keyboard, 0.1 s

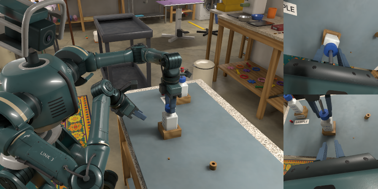R -21 535 758, 60 73 31, 46 0 -89, 25. L 102 549 828, 0 100 -1, 28 0 -96, 41. Base. Camera 703, -2 50 86, 100 3 0

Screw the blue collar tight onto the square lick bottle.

L> e11 x11
